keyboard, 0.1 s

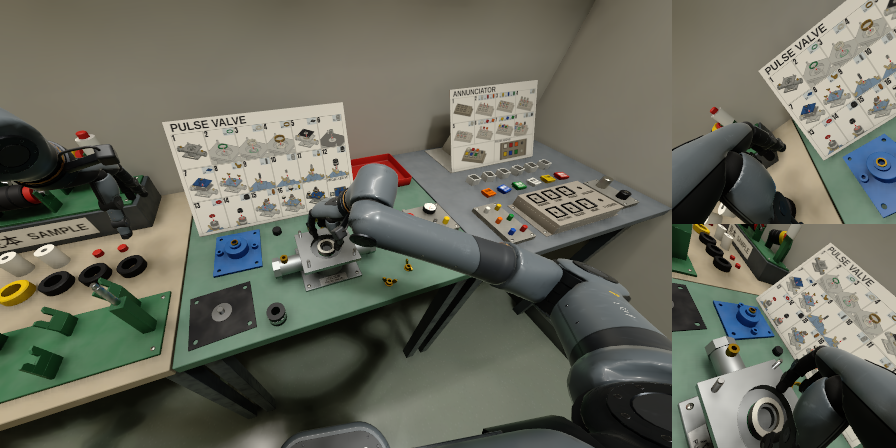R -23 440 392, 0 100 3, -75 -2 67, 32, tips 17 12 124, 26 76 125, 6 45 64, -14 43 57. L -390 303 339, 1 100 1, 39 0 -92, 96, tips 17 13 122, 29 -106 123, 6 -107 125, -18 -107 121. Base. Head -8 45. Camera 537, 0 71 71, 100 0 0

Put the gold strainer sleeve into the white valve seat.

R> r11 z5 thumb 0 1 0 middle 0 -1 2
